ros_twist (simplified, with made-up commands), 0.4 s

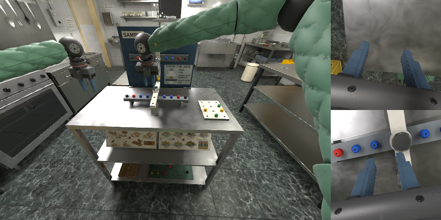R 751 100 164, 21 0 -98, -3 -100 0, 32. L 724 442 143, 0 0 -100, -14 -99 0, 50. Camera 149 6 431, 80 0 -61, 1 -100 0

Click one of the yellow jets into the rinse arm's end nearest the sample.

right_twist: {linear: {x: -0.038, y: -0.230, z: -0.043}, angular: {x: -0.01, y: -0.24, z: -0.01}}
right_gripper: {position: 0.032}
left_twist: {linear: {x: 0.000, y: -0.001, z: 0.000}, angular: {x: 0.00, y: 0.00, z: 0.00}}
left_gripper: {position: 0.050}
